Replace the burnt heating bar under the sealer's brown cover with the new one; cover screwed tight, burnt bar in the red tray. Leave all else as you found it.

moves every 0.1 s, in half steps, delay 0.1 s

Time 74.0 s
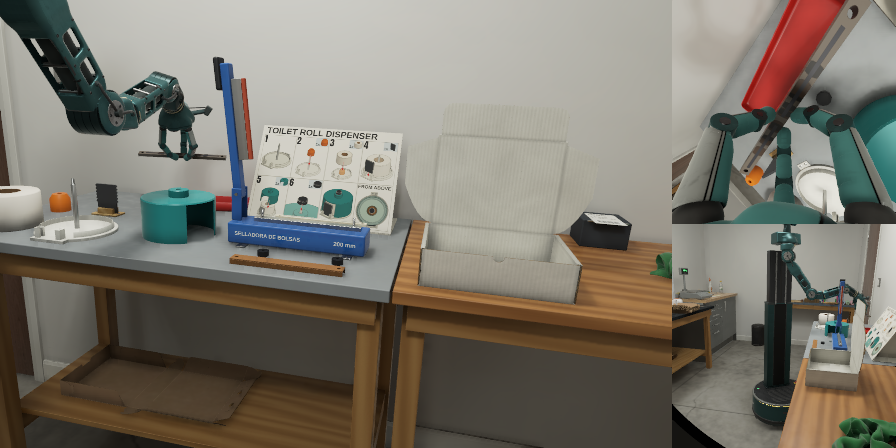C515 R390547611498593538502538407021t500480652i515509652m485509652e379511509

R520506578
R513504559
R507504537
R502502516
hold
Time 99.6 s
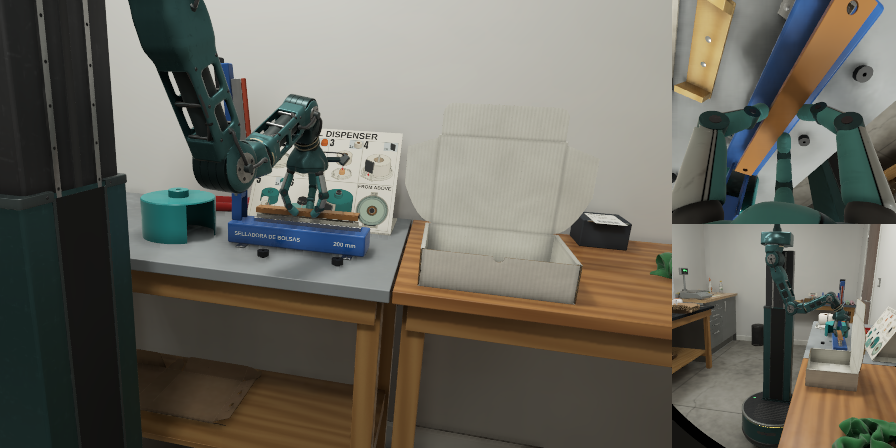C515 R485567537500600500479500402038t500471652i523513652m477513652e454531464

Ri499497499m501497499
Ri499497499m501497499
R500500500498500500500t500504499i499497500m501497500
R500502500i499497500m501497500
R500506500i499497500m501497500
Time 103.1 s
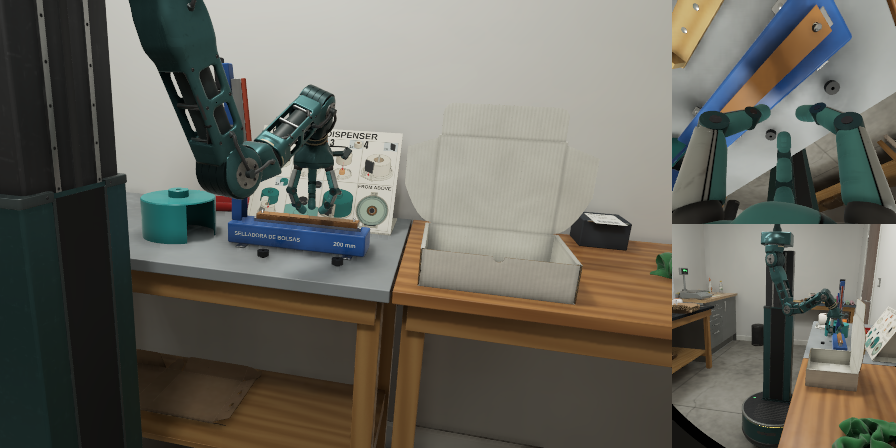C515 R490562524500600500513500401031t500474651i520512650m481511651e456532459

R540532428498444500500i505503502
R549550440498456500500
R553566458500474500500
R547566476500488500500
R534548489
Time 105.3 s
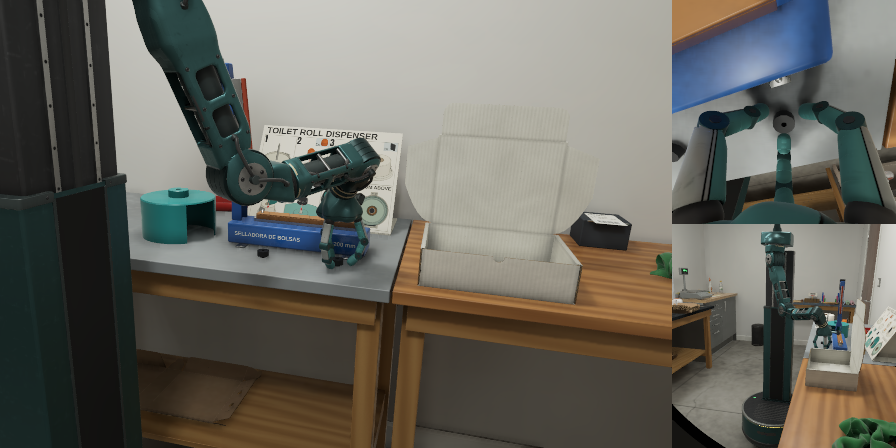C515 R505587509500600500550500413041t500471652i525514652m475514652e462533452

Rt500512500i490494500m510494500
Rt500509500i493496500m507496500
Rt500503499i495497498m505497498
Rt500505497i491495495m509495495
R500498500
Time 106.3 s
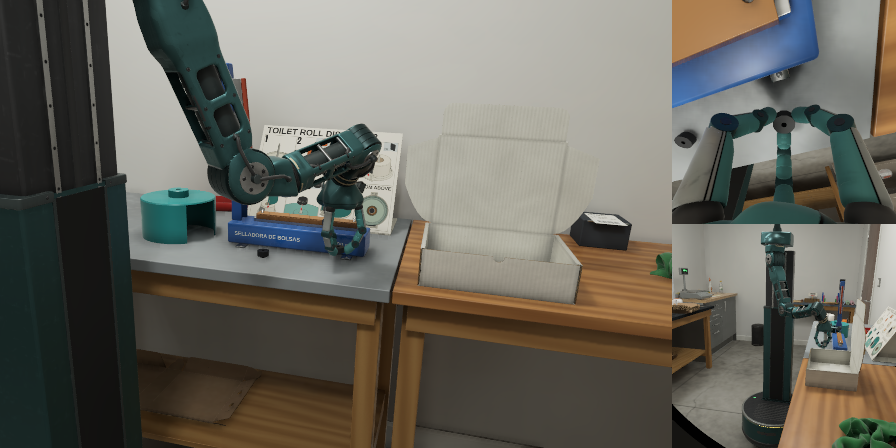C515 R505578509501600500550500413022t500481652i517510652m483510652e463532452

R535418549
R541436572
R536460586
R522484585
R507502575
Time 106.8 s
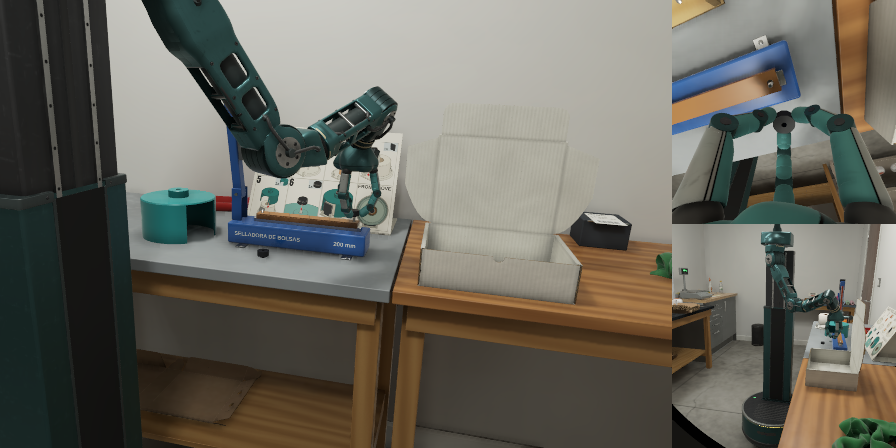C515 R514562525500600500550500413022t500481652i517510652m483510652e474523465

R499514544
R500518516
R500514502
hold
hold
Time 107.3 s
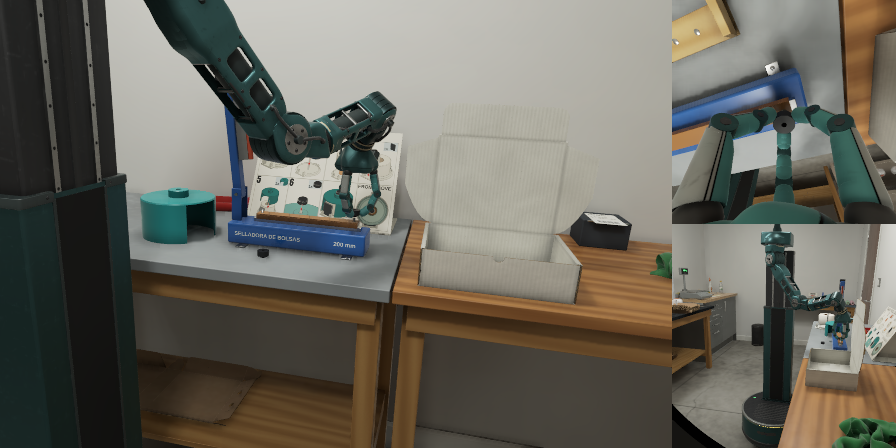C515 R514565533500600500550500413022t500481652i517510652m483510652e477518471

hold
R500502500
R500502500500500502500
R500504500
R500506500
R500506500
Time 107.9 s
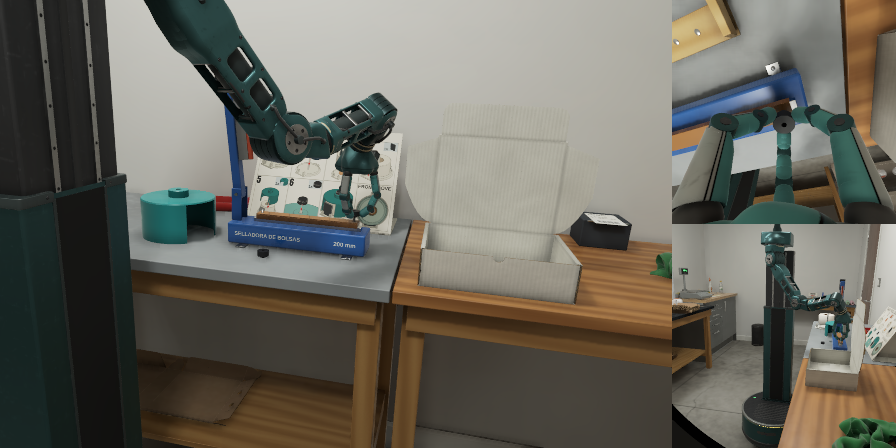C515 R514565533500600500550500413022t500481652i517510652m483510652e477518471

R500506500
hold
hold
hold
R498502500500502500500
R498504500500508500500
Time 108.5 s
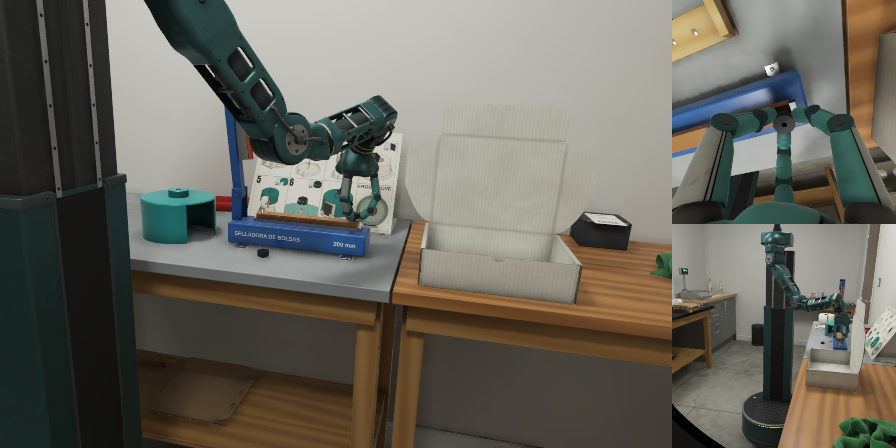C515 R514566533500600500550500413022t500481652i517510652m483510652e477518471

R500504500500524500500i493495497m507495497
R498502500500542500500i493495497m507495497
R498502500500554500500i493495497m507495497
R498502500500558500500i493495497m506495497
R498502500500560500500i493495496m506495497
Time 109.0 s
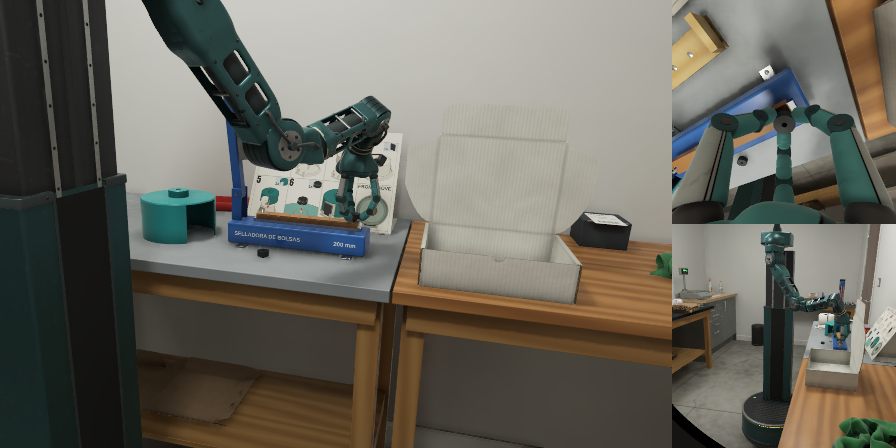C515 R514567533500600500526500403022t500481652i517510652m483510652e474521469

R498502500500556500500i493494496m506495496
R498498500500536500500i493495496m506495496
R498494500i493494497m506495497
Ri493494497m506495498
R498494500i493494496m506495497
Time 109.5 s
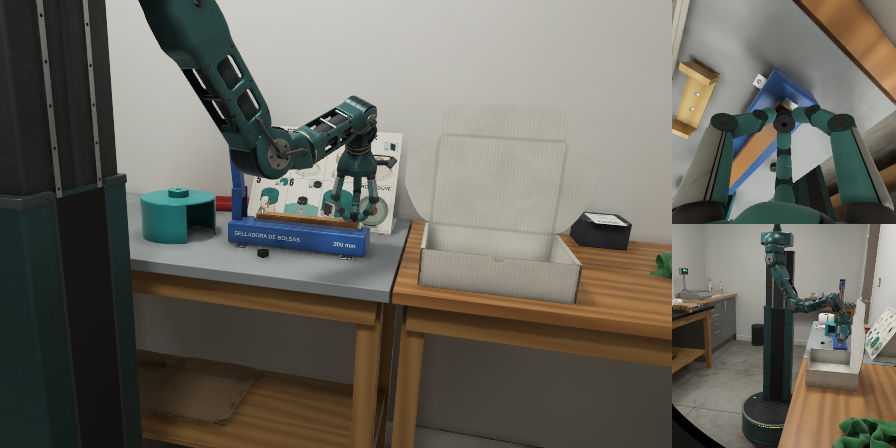C515 R514567533500600500489500401022t500481652i517510652m483510652e469524467

R498494500i493494496m506495497
Ri493494496m506495497
Rt500504498i495496497m505496497
R498496500t500501499i498498499m502499499
Rt500499500i501500500m499500500
R499482496t500499500m499501500
R498472484t500498500i501501500m498501500
R496478452t500497500i502501500m497501500
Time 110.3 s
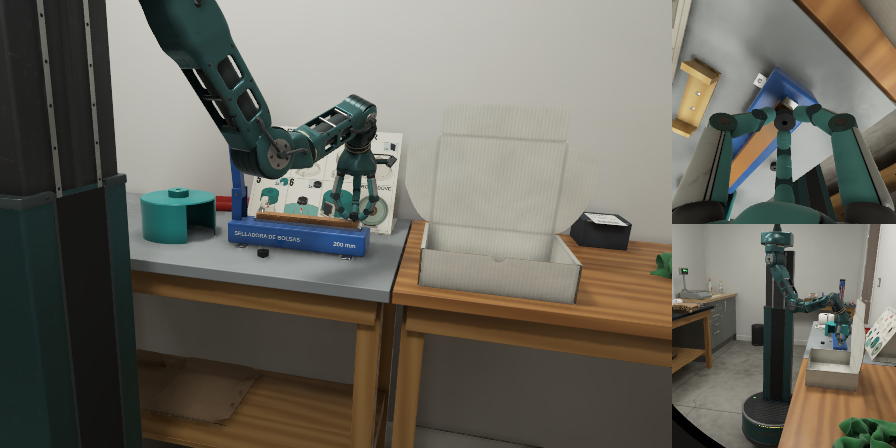C515 R514565533500600500489500401025t500479652i519511653m482510652e469524467

R492492420t500494500i505503500m494503500
R489504408t500489501i509505500m490506500
R492512418t500485501i513507500m487508500
R495522448t500483500i515509500m485509500
R497528480t500482500i516509500m484509500
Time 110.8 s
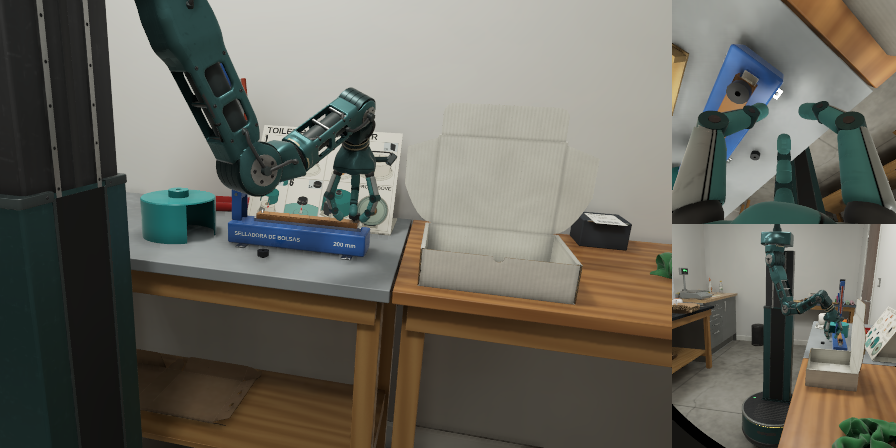C515 R512563515500600501489501401047t500467653i527516653m472516652e465531456

R500520498t500486500i513508500m487508500
hold
hold
R500500500
R499500504
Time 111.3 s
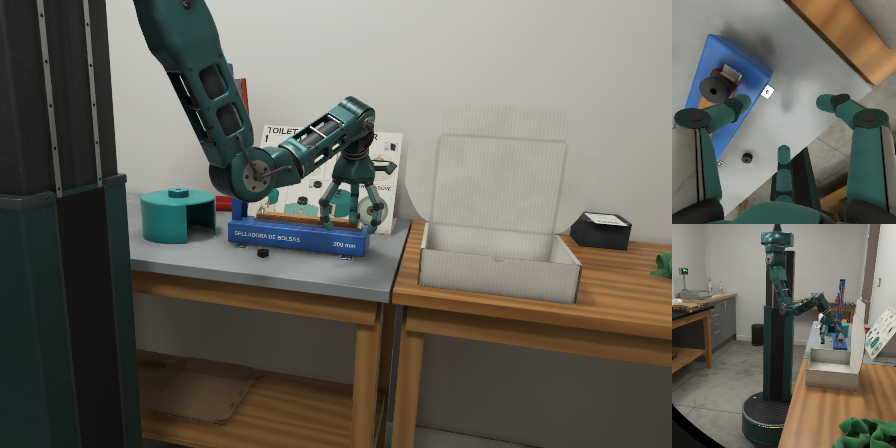C515 R512567513500600500489500401087t500448653i544526653m455526652e463532454

R491498523
R484498541
R484500541
R488500536t500494500
R503500528t500490500
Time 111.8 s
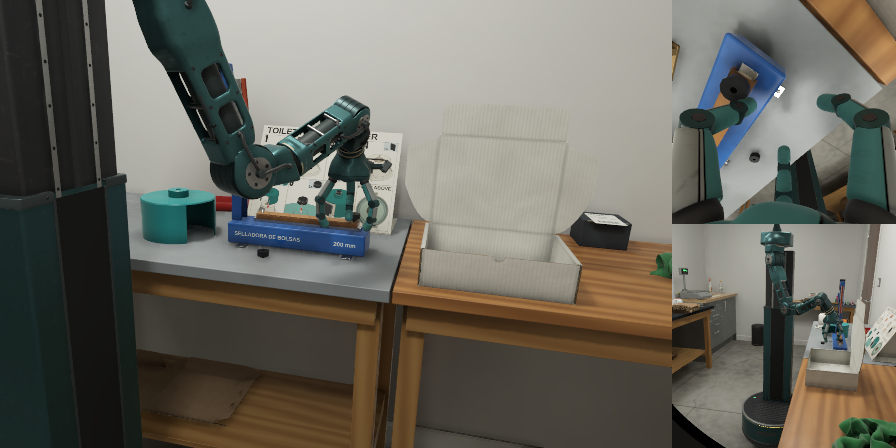C515 R509567518499600500489500401082t500456652i545526653m455526652e463531457

R519500524t500489500
R530500513t500491500
R537498501t500493500
R538500486t500498500
R532500480t500503501
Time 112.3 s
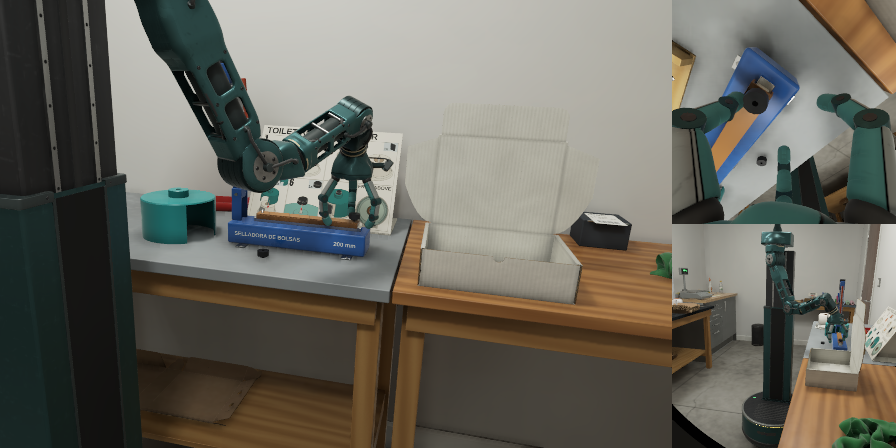C515 R512567523499600500490500400092t500441652i545526653m455526652e466529460

R523500476t500506501
R510500473t500509501
R496500474t500511500
R482500480t500512500
R468502489t500512500
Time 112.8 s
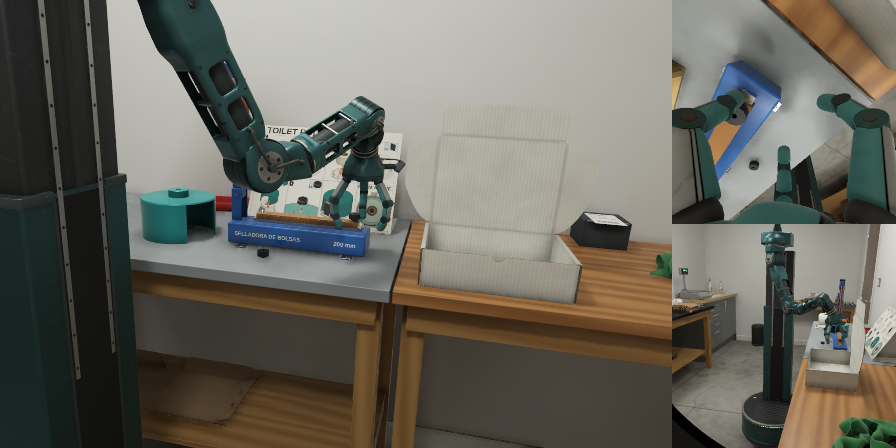C515 R517567518500600501489501401092t500440653i545526653m455526652e468529458

R456502499t500509500
R453502512
R465502523t500496500
R481502530t500492500
R498502525t500490500
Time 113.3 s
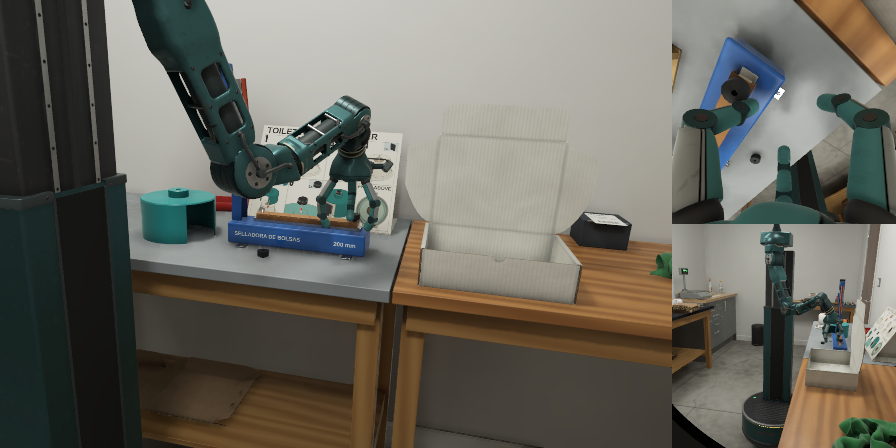C515 R509567518500600500489500401080t500458652i545526653m455526652e463531457

R515502519t500488501
R526500512t500489501
R533500502t500492500
R539500492
R537500482t500502500
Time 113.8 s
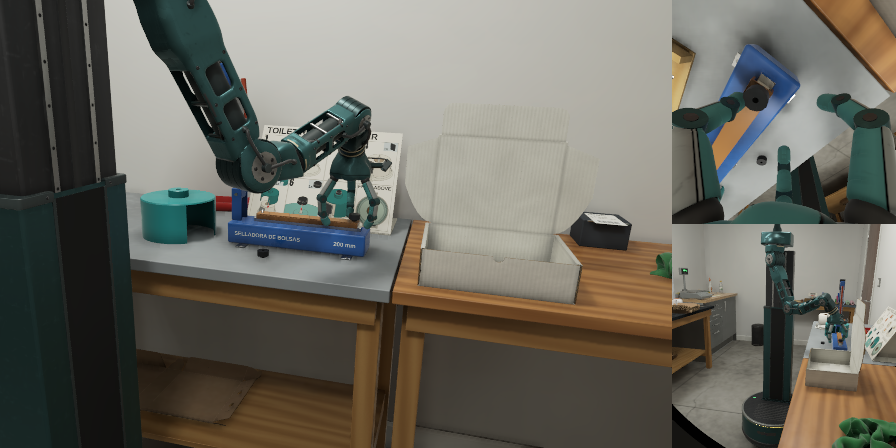C515 R511567523499600500491500400091t500442652i545526653m455526652e466529460

R530500474t500506500
R515500471t500509501
R497500474t500510501
R483500482t500510500
R472502488t500509500
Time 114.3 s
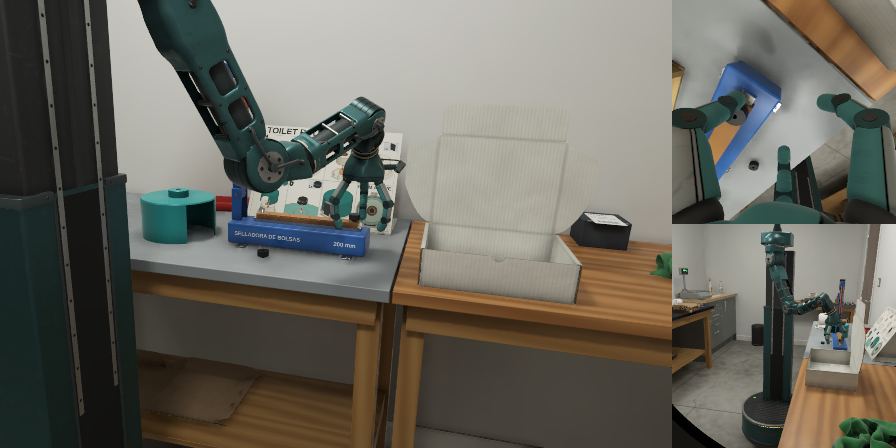C515 R517567518500600501489501401091t500442653i545526653m455526652e468529458

R463502499t500507499
R455502509
R460502520t500496500
R474502527t500492501
R492502527t500489502
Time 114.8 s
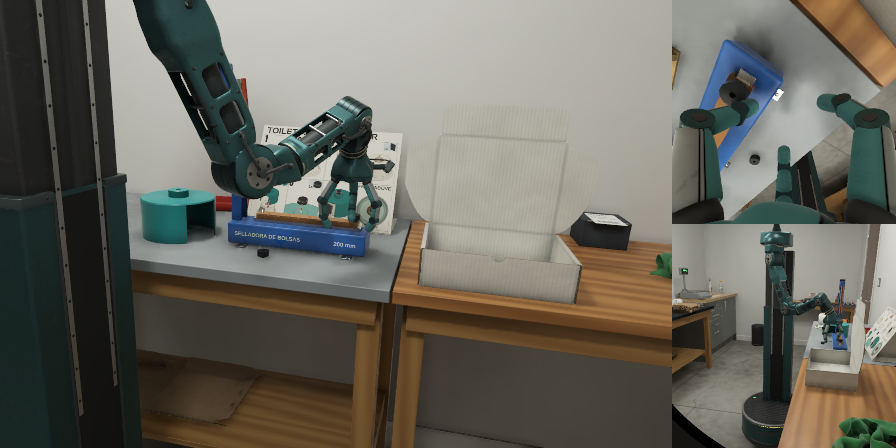C515 R510567518500600500488500401081t500458651i545526653m455526652e463531457

R510502522t500488502
R524500514t500488501
R533500506t500492500
R538500495500502498500
R537500484
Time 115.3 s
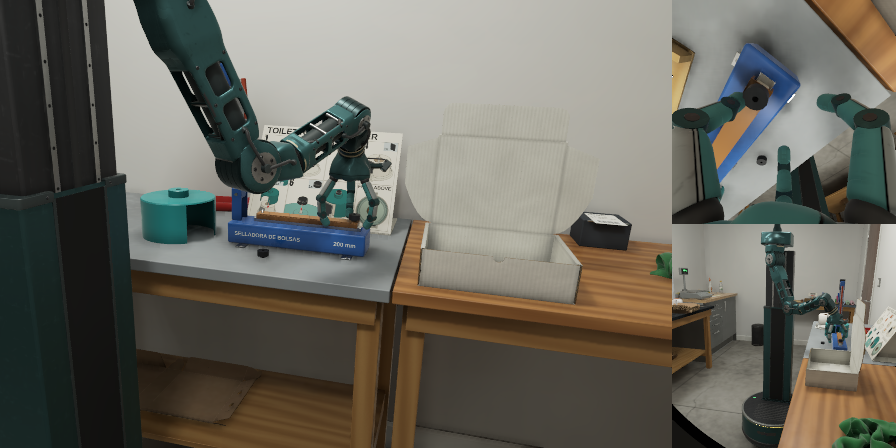C515 R510567523499600500490500400090t500444653i545526653m455526652e465529460

R529500476t500504500
R520500472t500508500
R502500475t500509500
R488500476t500511500
R477500475t500510500
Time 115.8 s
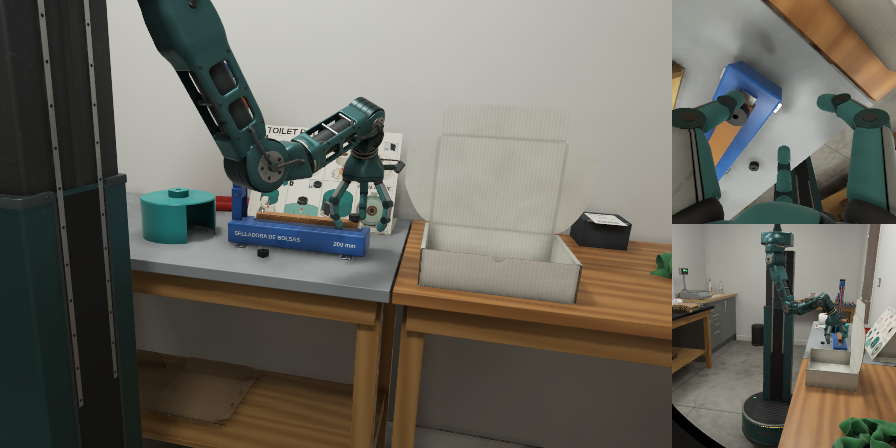C515 R517567518500600500489500401092t500441652i545526653m455526652e468529459

R470502472t500509499
R469500477t500505499
R480500485t500501500
R492500492t500497501
Rt500496501
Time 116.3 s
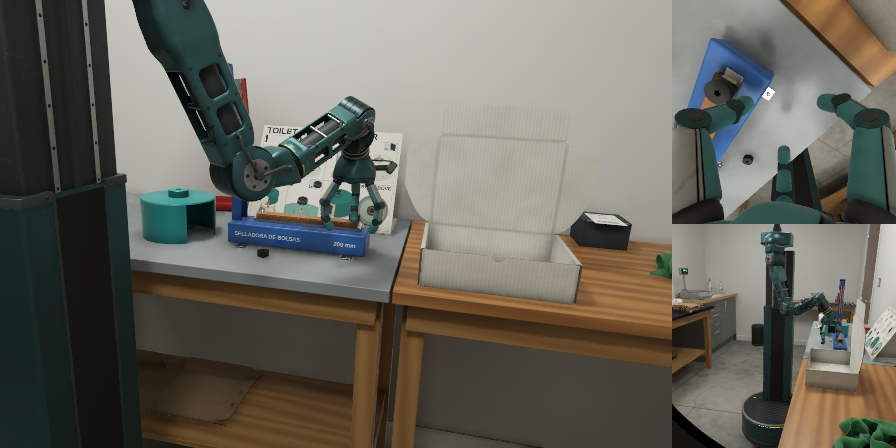C515 R512567513500600500489500401085t500452652i545526653m455526652e463532454

hold
hold
R491500521
R482500542
R482500544
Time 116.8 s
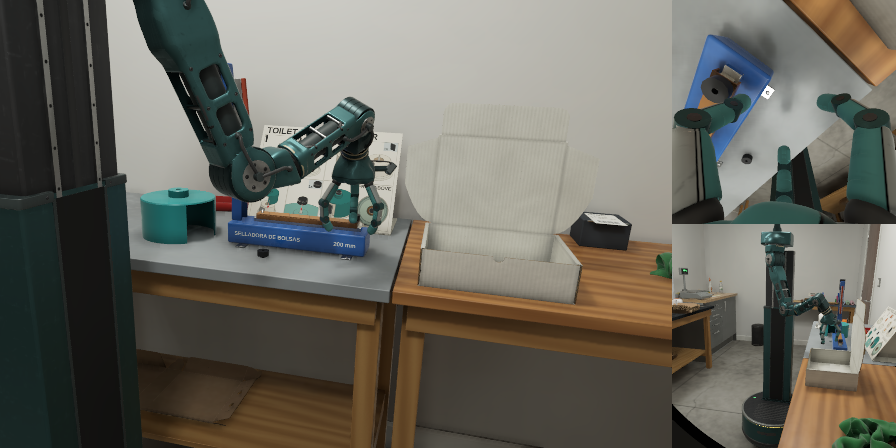C515 R511567514500600500489500401087t500448653i545526653m455526652e463532455

R490500533t500495500
R503500528t500491500
R514500523t500489500
R526500514t500490500
R534500504t500493500
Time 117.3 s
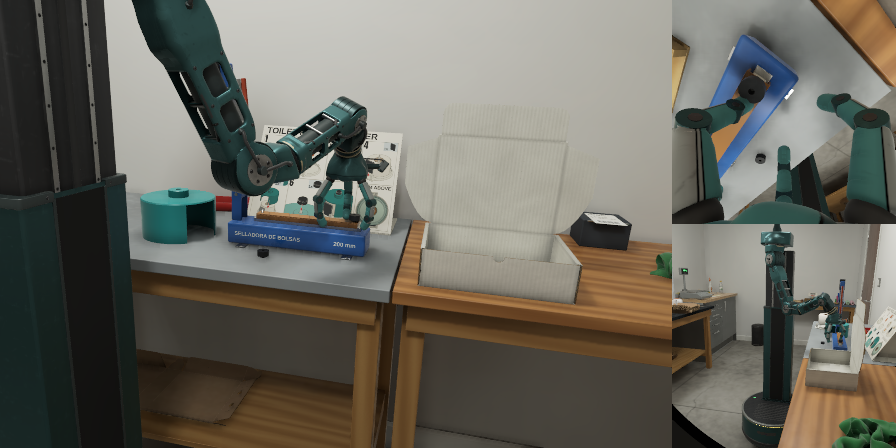C515 R508567522500600500490500400086t500449652i545526653m455526652e464530459

R537500493
R535500485t500502500
R528500479t500505501
R516500475t500508501
R504500474t500509501
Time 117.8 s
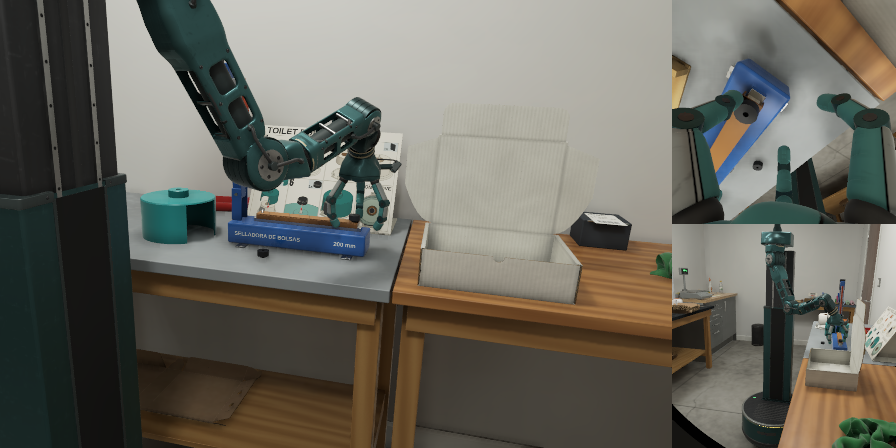C515 R516567521500600500490500401093t500439652i545526653m455526652e468528460

R492500477t500510500
R479500483t500511500
R468502489t500510499
R461502502
R453502510
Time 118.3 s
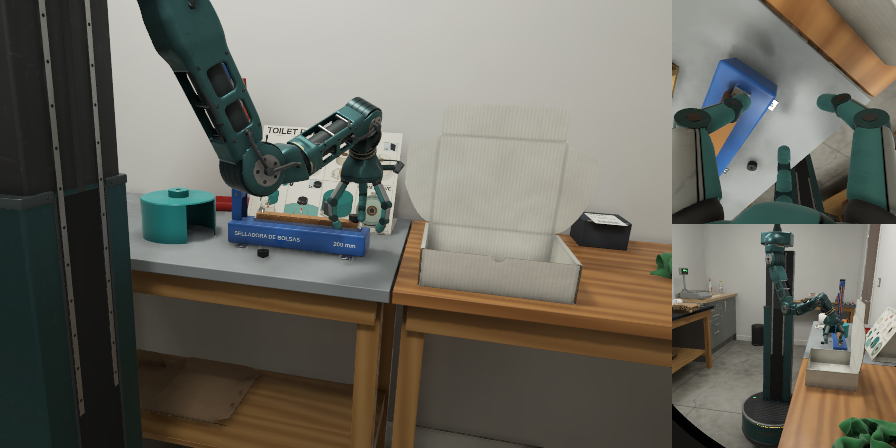C515 R516567517501600500487500401087t500448653i545526653m455526652e466530457

R453500518
R465500525t500492501
R476502520t500490501
R485502512t500491501
R501500520
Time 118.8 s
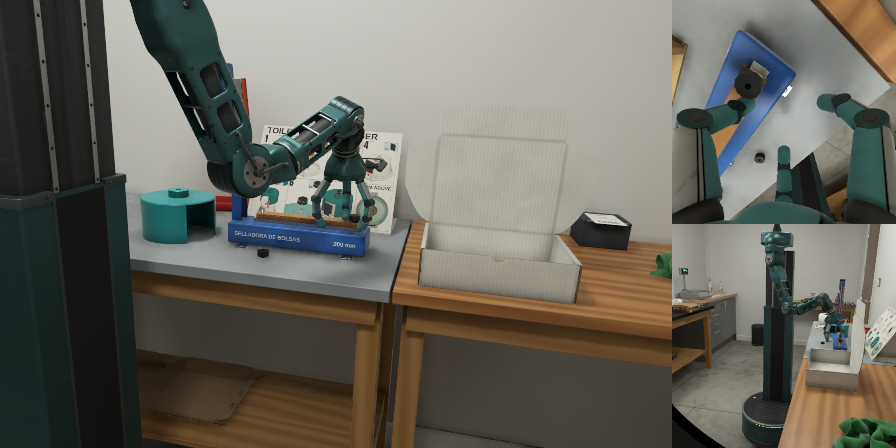C515 R507567520500600500489500401085t500451652i545526653m455526652e462531458

R517500535t500499500
R533498533
R540500521
R531500509
hold
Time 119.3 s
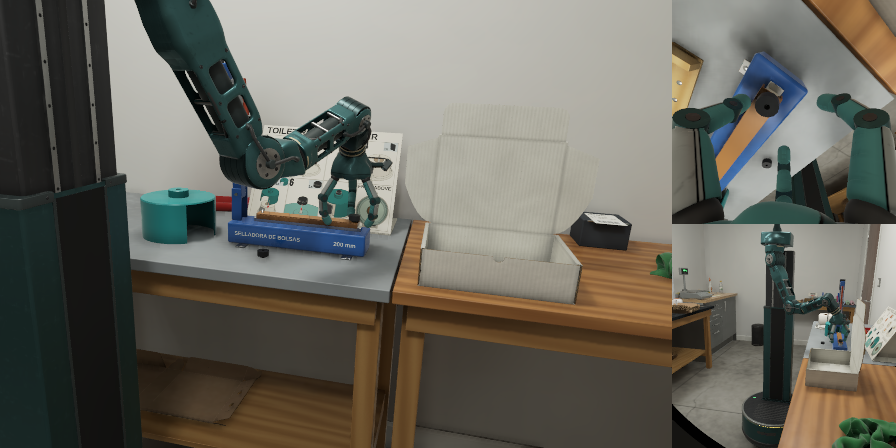C515 R512567527500600500489500401087t500448652i545526653m455526652e467528463

hold
hold
hold
hold
R500500502
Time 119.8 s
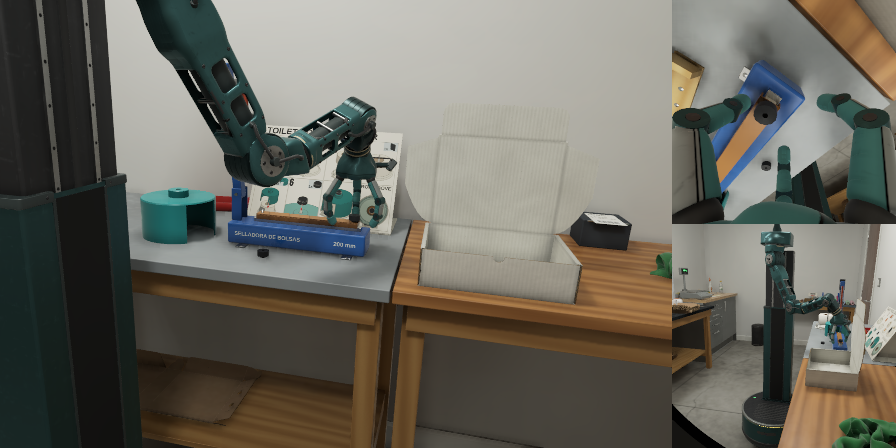C515 R513567527500600500489500401087t500448652i545526653m455526652e468527463

R500500502
hold
hold
R501498512500478500500t500503500i498499500m502499500
R506498525500456500500t500508500i493496500m507496500
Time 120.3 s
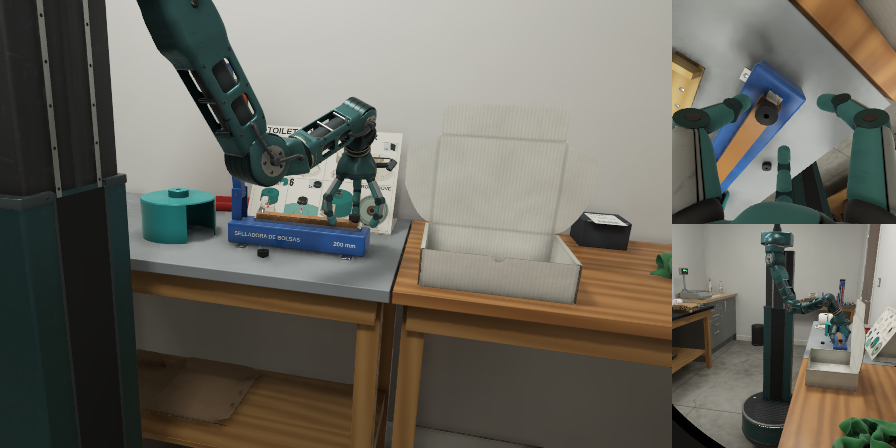C515 R513567527500600500489500401087t500448652i545526653m455526652e468527463

R507500527500446500500t500512500i490494500m510494500
R503502520500446500500t500512500i490494500m510494500
R501500512500446500500t500512500i489494500m510494500
R500498506500446500500t500511500i489494500m510494500
R500500502500444502500t500502500i496498499m503498500
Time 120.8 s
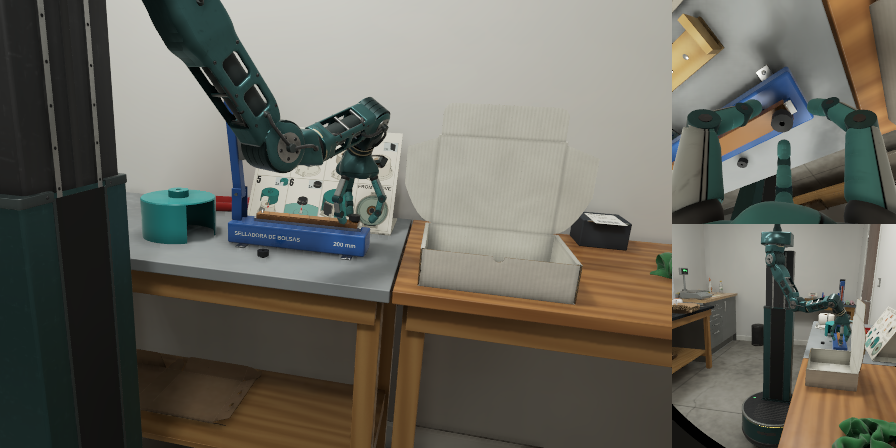C515 R514567532500600500533500406059t500463652i533519653m466519653e474521469

R500500500500444502500t500506499i492495498m508495498
R500500502500446500500t500502500i498499500m503498500
R500500502500446500500t500503499i497498499m503498499
R499502502500446500500t500500501i501500501m500500501
R496502501500448500500t500502499i497498499m503499499
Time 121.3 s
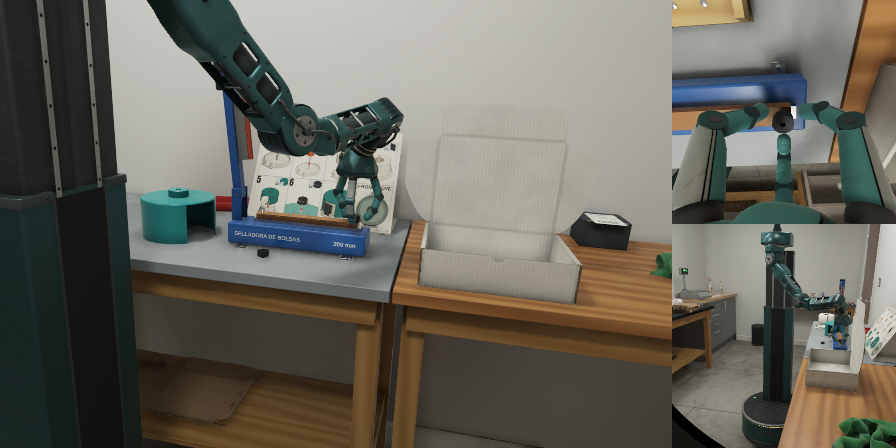C515 R514568533500600500574500433042t500471652i525514652m475515652e481514474

R496500501500466500500t500505499i493496498m507496498
Rt500499500i501500500m499500500
Rt500498501i503502501
Rt500497501m496502502
hold
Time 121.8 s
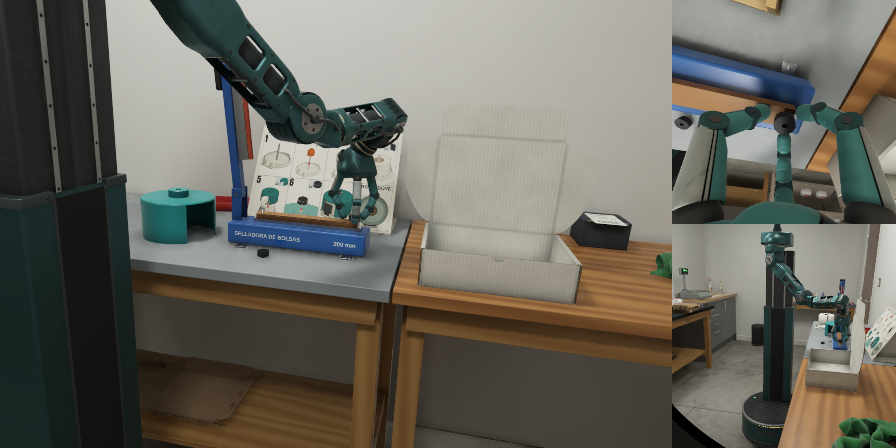C515 R514568533500600500588500453038t500472652i523513652m476514651e483510478

hold
R502500500
hold
R501500498
hold
hold
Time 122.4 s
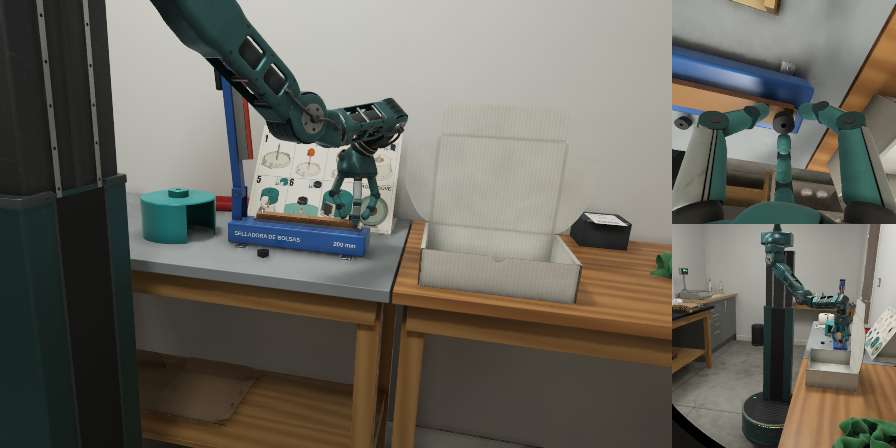C515 R514568533500600500588500453042t500471652i525514652m475515653e483510478

hold
Rt500505500i496498500m505497499
Rt500511500i491495500m510494499
Rt500512500i490494500m511494500
R500500500500502500500i493496500m507496500
R500500500500516500500t500506497i492495496m508495496
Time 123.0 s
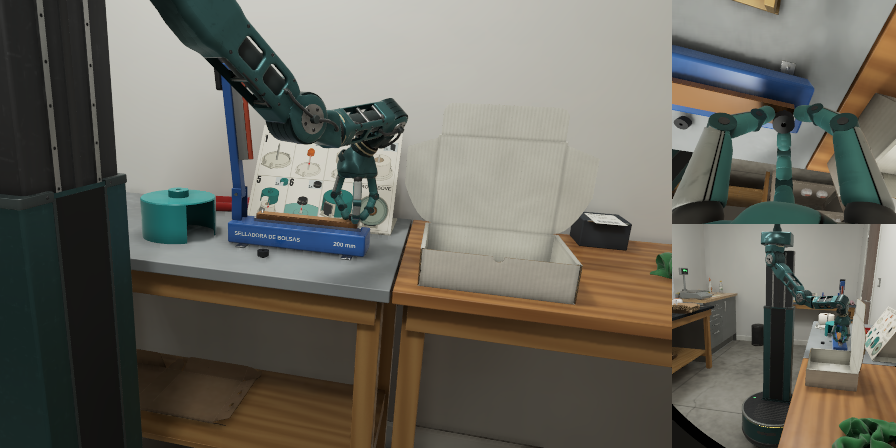C515 R514568533500600500588500453025t500480653i518510652m482510653e483510477

R500500500500534500500t500515491i481489488m520489487
R500500500500552500500t500524485i472484478m529483477
R500498500500562500500t500525485i470483477m531482476
R500498500500568500500t500526484i470482476m532482475
R500498500500568500500
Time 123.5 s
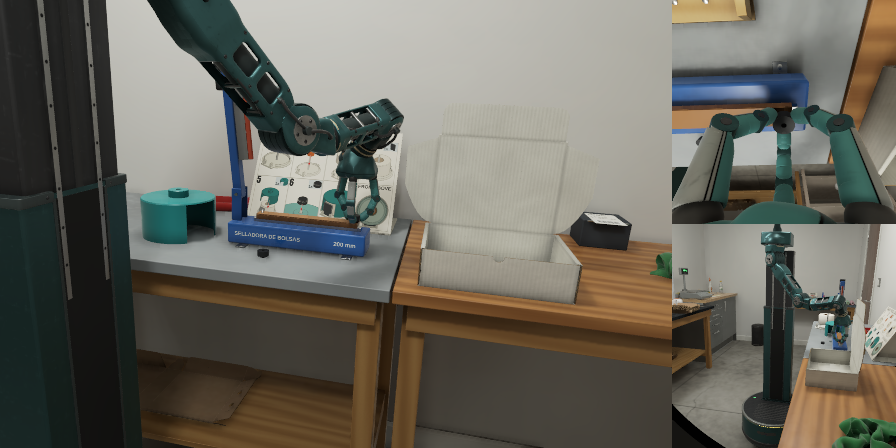C515 R514568533500600500568500426020t500482651i515509651m484509651e479515473

R500496500500568500500
R500496500500570500500
R500496500501570498500
R500496500501570498500
R500496500500570500500
